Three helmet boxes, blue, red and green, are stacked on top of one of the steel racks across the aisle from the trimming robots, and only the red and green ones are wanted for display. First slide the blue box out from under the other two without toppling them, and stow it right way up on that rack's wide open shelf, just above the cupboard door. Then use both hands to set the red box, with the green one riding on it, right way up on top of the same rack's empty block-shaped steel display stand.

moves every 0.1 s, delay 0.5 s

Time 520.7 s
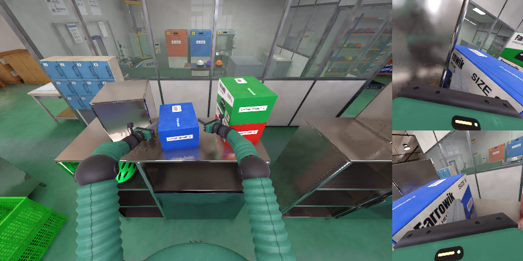C542 R501637431436518575577510563000e545595306 L434637419535518592594490466000e434579295 E500541

R488484496 L514483500500502499500
R489478495 L514478500
R489478493 L514478499
R489484493 L514484498
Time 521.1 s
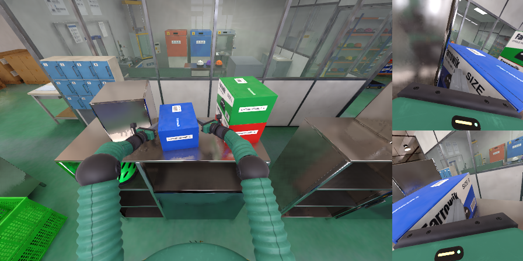C542 R499637430437518576578510562000e543594305 L436637419533518593594491469000e436578295 E500541

hold
hold
hold
hold
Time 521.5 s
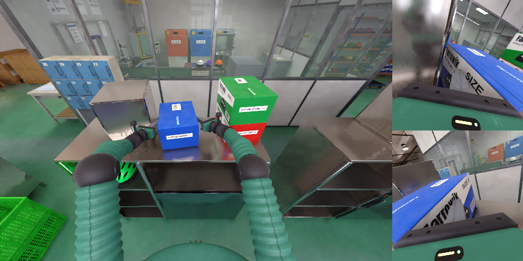C542 R499632430438519576578510561000e543590303 L437632419531519593595490470000e437575291 E500541

hold
hold
B498500500
B490498500
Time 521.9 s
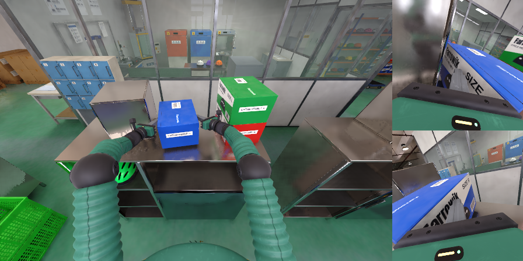C542 R499630430438519576578510561000e543590303 L437630419531519593595490470000e437575292 E500541

B477496500
B463493500
B453491500
B446490501
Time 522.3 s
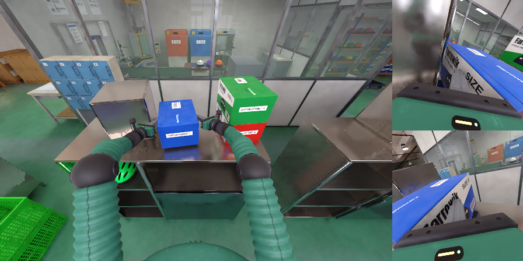C542 R499630430438519576578510561000e543590303 L437630419531519593595490470000e437575291 E500541

B444490501
B447491500
R488499499500497501500 B455492500
R487501503 L511501508 B465494500
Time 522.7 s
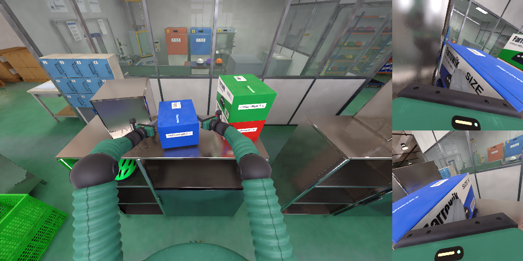C543 R499631428438520576578510561000e545589296 L437631417531520593595490470000e439574284 E500541

B478496500
hold
hold
B500500500
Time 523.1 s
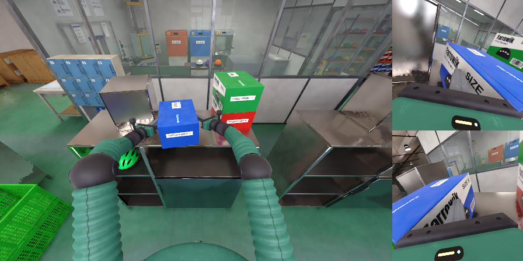C542 R499629431438518576578510561000e542590304 L437629419531519593595490470000e436575292 E500541

hold
hold
R494491479501498502500 L519491485502504499500
R501494469501499502500 L525493477502505500500
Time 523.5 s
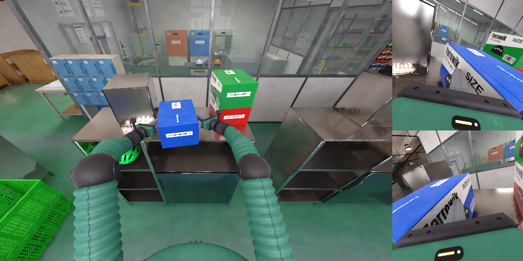C542 R498629431438519576578510561000e542591306 L436629420531519593595490470000e436575294 E500541

R508495457501500502500 L532494468502506500500
R513496449501500502500 L537494461502507500500
R515496445501500501500 L539494457502508500500
R515496445501500501500 L539495456502508500500
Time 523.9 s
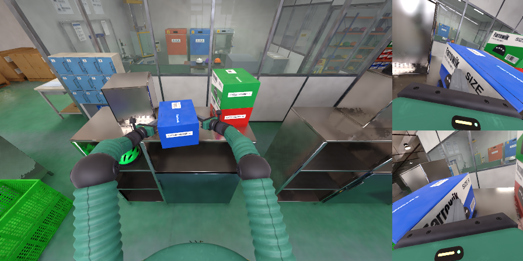C542 R499630429438519576578510561000e543588301 L437630418532519593595490470000e437574290 E500541

R514496445500500501500 L538496456501507499500
R514496446500500501500 L538496456501507499500
R513496447500500501500 L538496457501508499500
R513497447500500501500 L538497457501509499500
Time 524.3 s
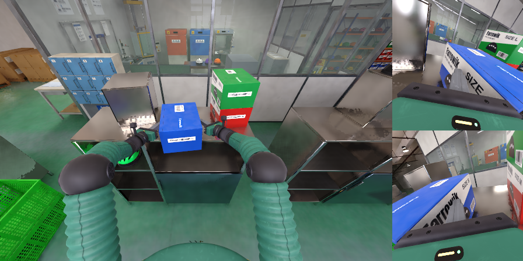C542 R507630413442517579581511557000e546572290 L445630405535519592594491466000e440565282 E500541

R513499447500500500500 L538499456501508499500
R513504449501500500500 L537503457502508499500
R510517455501499501500 L534516462502508500500
R505531464500499501500 L530530469501507500500
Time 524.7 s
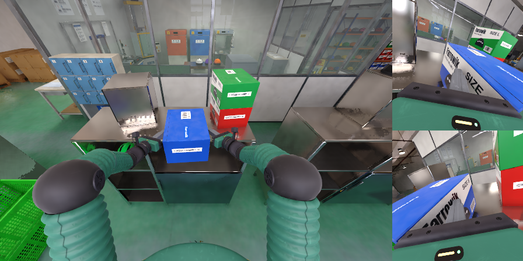C542 R518629392447517583585510552000e549561278 L455629387540519590592491461000e443558272 E500541

R499544480 L523544482
R492553493 L516552494
R489557499e502542554 L513556500
R488556499 L512556499
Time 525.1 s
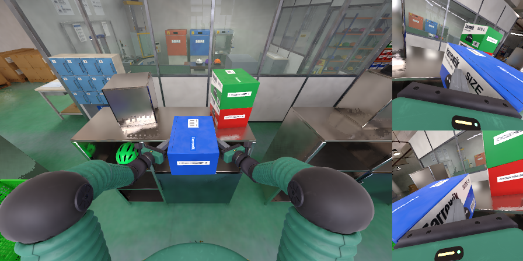C542 R528631371451517586587510548000e551555270 L465631370545518587589491456000e445555267 E500541

R487555497 L511555496
R488554495 L511554494
R488554494 L512554494
R489554496 L512554496e501558531
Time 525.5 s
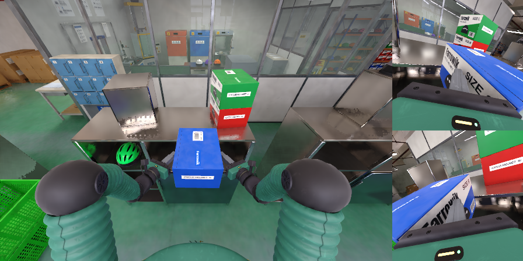C542 R532651364453517587588510546000e553567287 L469651364547518586588492454000e443566285 E500541

R489555497 L512554497
R489555498 L512555498
R489555498 L512555497
R488554497 L512555496
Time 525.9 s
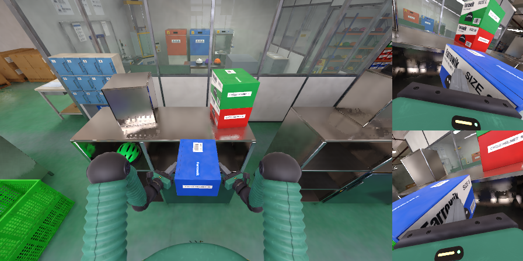C542 R532675363453517587588510546000e556589303 L469675363547518586588492454000e440587301 E500541

R488554496 L512554496
R488552497 L512552496
R488543497 L511542497
R489530497 L511530497
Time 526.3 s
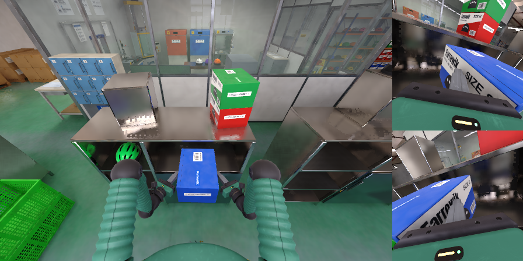C542 R532699363452517586588510547000e558613310 L469699363547518586588492453000e439612310 E500541

R489515497 L512515497
hold
hold
hold
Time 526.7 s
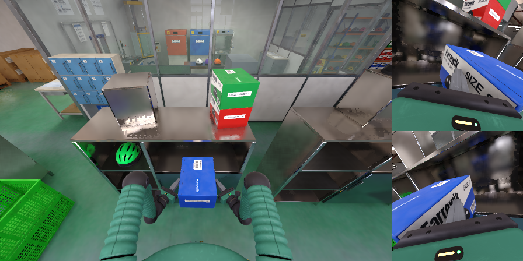C542 R532723363452517586588510547000e559635311 L469722363547518586588492453000e438634311 E500541

hold
B502500500
B509500500
B521500500
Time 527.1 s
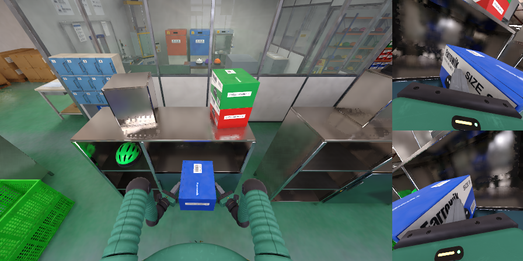C542 R532729363453517586588510546000e559639310 L469729363547519586588492453000e438638310 E500541

B534500500
B544499500
B552499499
L512499502 B558500499
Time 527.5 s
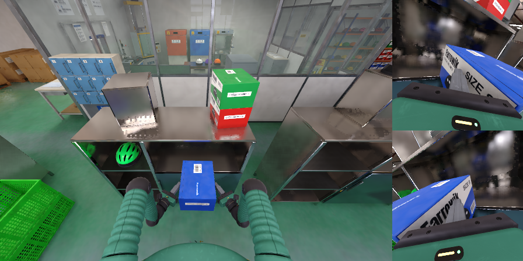C542 R532729363453518586588510546000e559639312 L469729364547519586588492453000e438638312 E500541

B561500500
R488496498 B561499500
B559499499
B554500499
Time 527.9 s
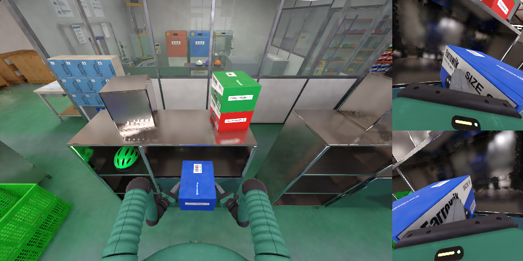C542 R532729364453518586588510546000e560639315 L470729364547519586588492454000e439638315 E500541

B545500500
B535499500
B524499500
B512500500
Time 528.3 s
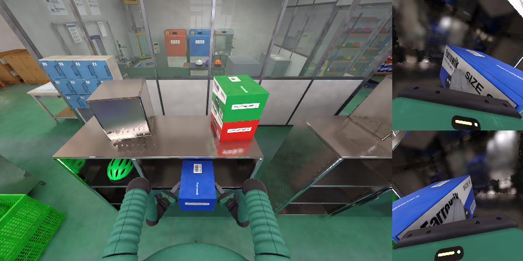C542 R532730363453518586588510546000e560639313 L469729363547519586588492454000e439638313 E500541

hold
hold
hold
hold
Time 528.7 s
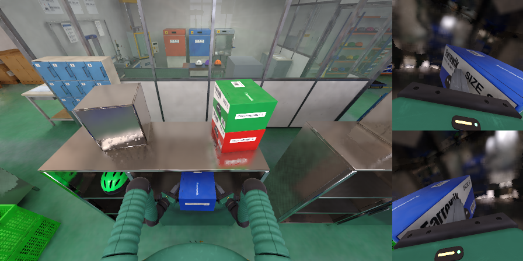C542 R532730361453518586588510546000e560639309 L469729362547519586588492454000e438638309 E500541

hold
hold
hold
hold
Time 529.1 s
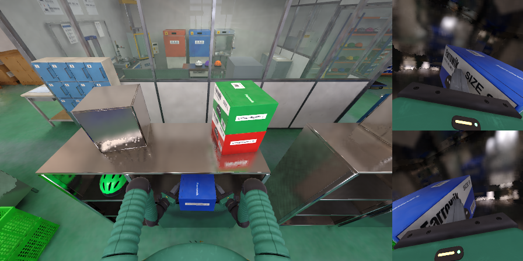C542 R532729363453518586588510546000e559639311 L469729363547519586588492453000e438638311 E500541

hold
hold
hold
R489498501 L512497500
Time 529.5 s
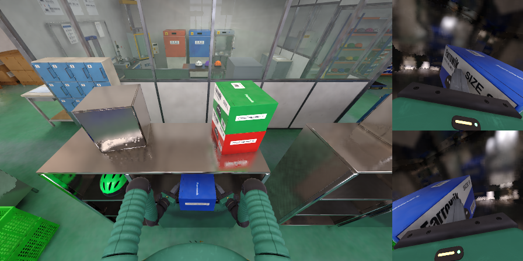C542 R532729363453518586588510546000e559639310 L469729363547519586588492454000e438638310 E500541

R488499509 L511499508502503498500
R488501519503497502500 L511501519
R487504532504496502500 L510504532503503498500
R486506542504496501500 L510506541504503499500
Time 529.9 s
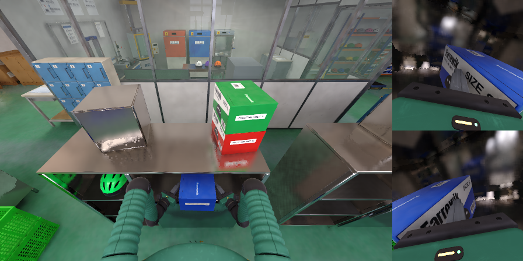C542 R532729363453518586588510546000e559639310 L469729363547519586588492454000e438638310 E500541

R486507546504497501500 L509507544504503499500
R486507543503497501500 L510507542503503499500
R487507530 L510508530502502499500
R488508517 L511508516
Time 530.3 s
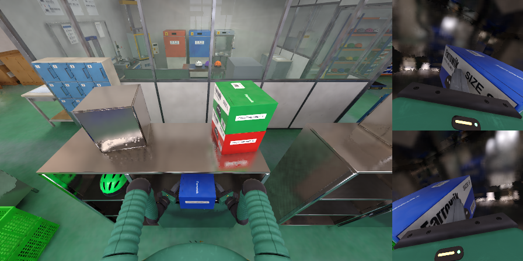C542 R532731369452516587588509547000e559643310 L469730370547517587588492453000e439641310 E500541

R488511507 L511510506
R488512502 L511512502
R488511500 L512511500
R490507499 L510507498
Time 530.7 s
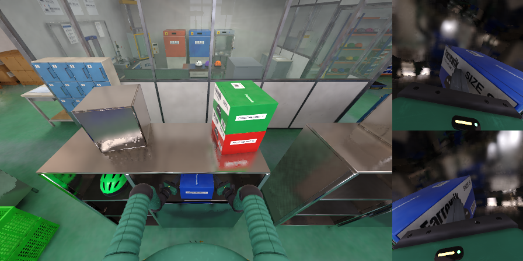C542 R531735387451512587587508548000e558653306 L468735387547513587588495453000e440651306 E500541

R498502498 L503502498
R506501497 L494499498
R514501498500498500500 L487498499
R519500498 L482498499
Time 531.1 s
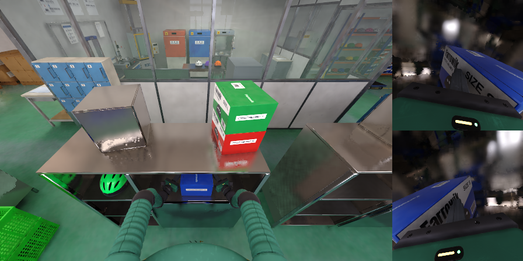C542 R530741392452512587587508548000e557661303 L468741392547513588588494454000e440659304 E500541

R514498499 L487498499
hold
hold
R500498498
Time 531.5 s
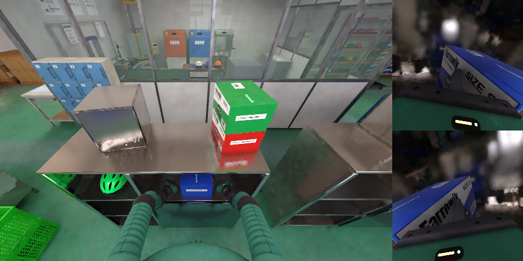C542 R532743392450511586586508550000e559664301 L466743392548512587587494452000e439662302 E500541

hold
hold
hold
hold
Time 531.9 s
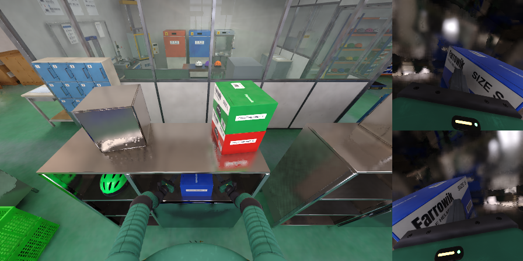C542 R537743392449511585586508550000e561665300 L462743392549512586587494451000e437663302 E500541

R499497498 L499497498
R499496498 L499497497
L499497498
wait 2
L500498498
B495500500
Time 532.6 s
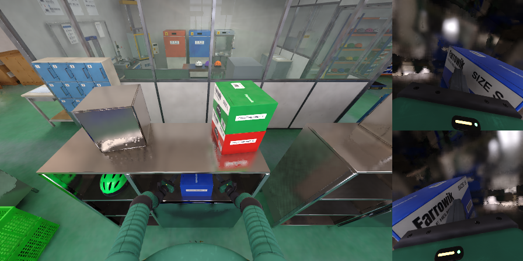C542 R536743392449511586586508550000e560664301 L462742391549512586587494451000e437662302 E500541

B483500500
B470500500
B459500500
B450500500
B443501500
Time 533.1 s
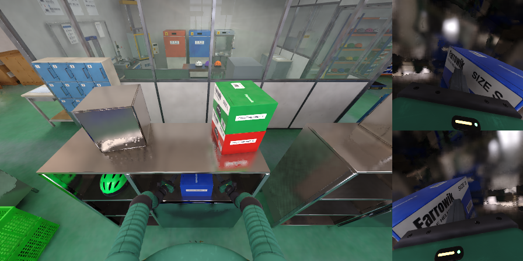C542 R536743391449511586586508550000e560664300 L462742391549512586587494451000e437662301 E500541

B440501499
B442500499
B446500500
B453500500
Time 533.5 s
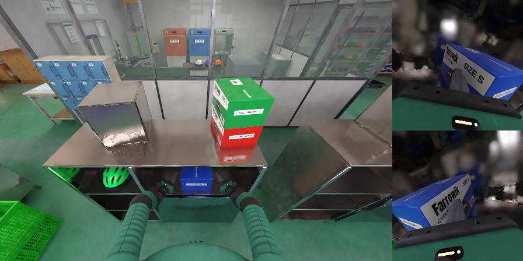C542 R536743391449511585586508550000e561664300 L462742390549512586587494451000e437661301 E500541

B463500500
B475500500
B488500500
R500501503
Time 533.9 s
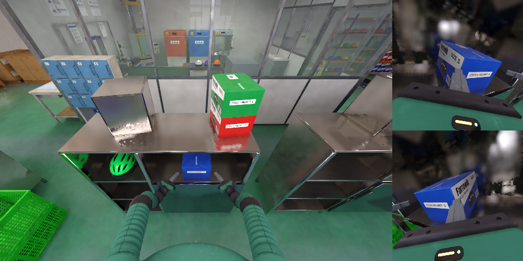C542 R537742392449511586586508550000e561664302 L462742392549512586587494451000e437662303 E500541

hold
hold
hold
hold
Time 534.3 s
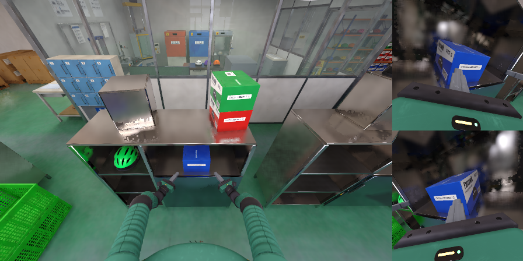C542 R536742393449510586586507550000e560665304 L462742393549512586587494451000e437662305 E500541

hold
hold
hold
hold
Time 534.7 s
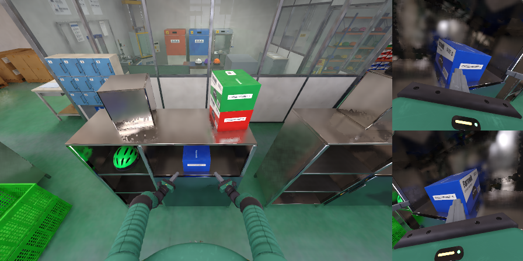C542 R536743391449511586586508550000e560664300 L462742391549512586587494451000e437662301 E500541

hold
R515481495501500500500 L513481495501500500500
R530465492 L527465492
R538458491501500500500 L535458492501500500500
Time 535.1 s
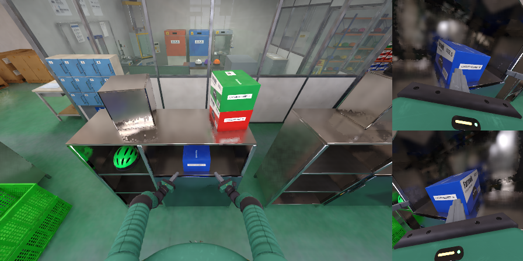C542 R536743392449511586586508550000e560664301 L462742391549512586587494451000e437662302 E500541

R538459492502500500500 L536459492502501500500
R537458492 L535458492
R537458491502499500500 L534458491502501499500
R536458491 L533458491
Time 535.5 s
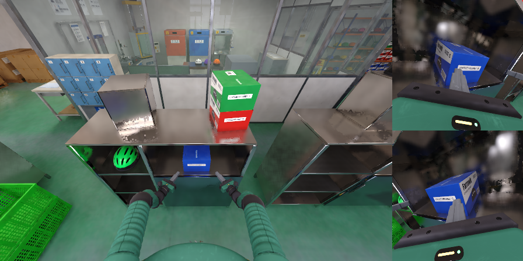C542 R543736390450511586586507550000e565656304 L467736390549512587587494452000e440653306 E500541

R536458492502500500500 L533458491502500500500
R536458492502500501500 L533458492502500500500
R536458491502500501500 L533459492502501499500
R536459491502500500500 L532459492502501499500
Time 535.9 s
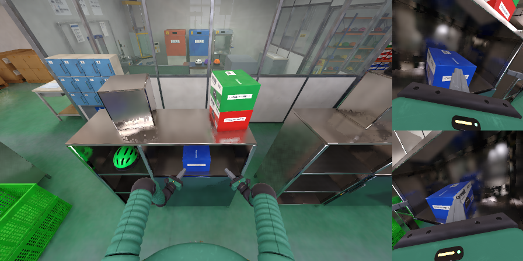C542 R558719387450509586586506550000e571640307 L481719387549510587587495451000e444635311 E500541

R535459491502499500500 L532459491502500500500
R535458492502499500500 L532459491502500500500
R536458492502500500500 L532460491502501499500
R535459491502500500500 L532459492502501499500
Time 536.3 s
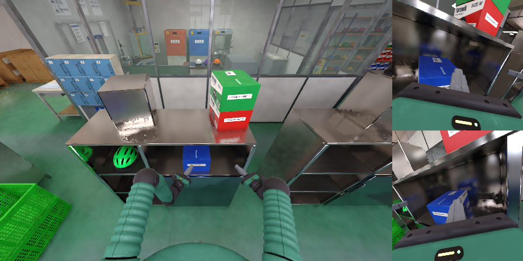C542 R574702384450507586587505550000e578627306 L495702384549508587587496451000e451620312 E500541

R534459491502500500500 L531459492502500500500
R535458491502500500500 L531459491502500500500
R535459491502500500500 L531460491
R534459491502500500500 L531460491502500499500
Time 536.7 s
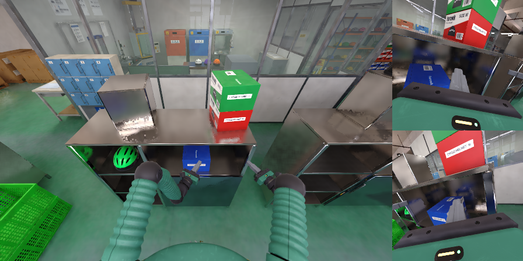C542 R589685381450506586586504550000e584616303 L509685380549506587587497451000e457606309 E500541

R534459492502500500500 L532459491
R535459491502500500500 L531459492502500500500
R535459491502500500500 L531459491
R535459491502500499500 L531459491502500500500
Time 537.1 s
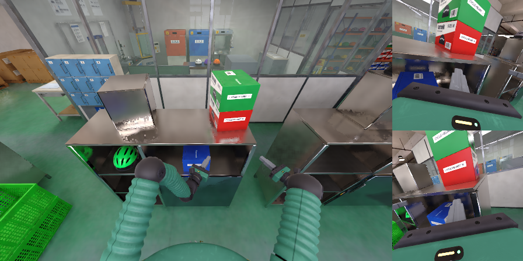C542 R605669377450504586586503550000e590608298 L522669377550505587587498450000e462593304 E500541

R534458491502500500500 L531459491
R534458491502500500500 L531460491
R532462491502501500500 L529462491501500499500
R519476494 L517475494
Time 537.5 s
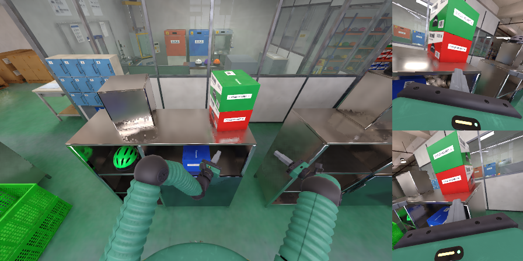C542 R620652374449502586586502551000e596604292 L536652374550502587587499450000e467582297 E500541

R505490497 L505490497501500500500
R497496500
hold
hold
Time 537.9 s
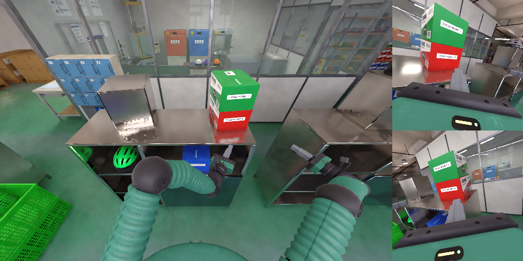C542 R635636371449501586586500551000e602604285 L550636371549501587587500451000e471575289 E500541

hold
R498498497 L498498498
R498499497 L498498498
L497499498
